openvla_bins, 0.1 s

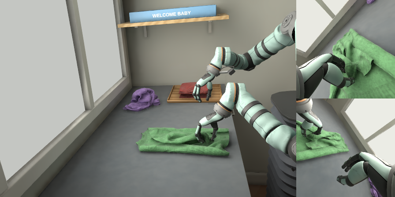R 243 2 1161, 8 94 32, -97 15 -20, 22, tips 13 22 104, 18 57 106, 3 56 105. L 223 153 995, 9 94 32, 100 -8 -5, 25, tips 13 -20 105, 18 -58 105, 4 -58 105. Base. Camera 1290, -9 -94 -32

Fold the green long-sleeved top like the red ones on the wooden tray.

128 128 127 128 128 128 75 128 126 128 128 130 128 128 130 128 128 126 127 128 128 128 84 128 130 128 128 127 128 128 126 128 128 128 128
